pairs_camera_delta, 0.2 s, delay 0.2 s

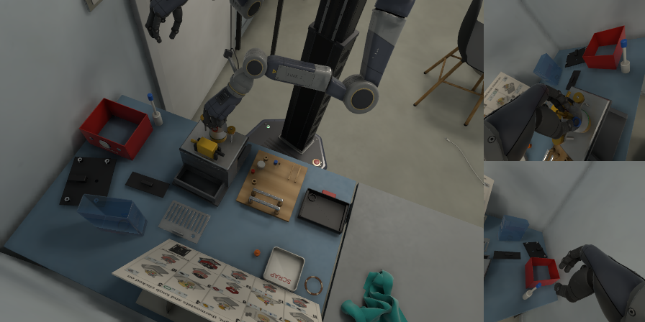R -229 -373 944, -25 58 77, -80 32 -50, 29, tips 15 24 124, 24 69 126, 7 69 125, -10 40 66, -21 39 60. L -78 -131 1018, -4 47 88, 86 -43 27, 21, tips 15 -29 125, 24 -65 125, 6 -65 126, -10 -41 65, -21 -39 59. Base. Camera 1068, 4 -48 -88

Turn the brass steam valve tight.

R: position x=-1 y=+0 z=+0 grip=-1 thumb thumb_x=+0 thumb_y=+0 thumb_z=+0 index index_x=+0 index_y=+1 index_z=-1 middle middle_x=+0 middle_y=+0 middle_z=+0 ring ring_x=+0 ring_y=+0 ring_z=+0 little little_x=+0 little_y=+0 little_z=+0 | L: position x=-1 y=+1 z=+2 rotation rx=+1.2 ry=-21.4 rz=-40.5 grip=-1 thumb thumb_x=+0 thumb_y=+0 thumb_z=+0 index index_x=+0 index_y=+0 index_z=+0 middle middle_x=+0 middle_y=+0 middle_z=+0 ring ring_x=+0 ring_y=+1 ring_z=+0 little little_x=+0 little_y=+1 little_z=+1 | base forward=+0 left=+0 turn_left=+0.0
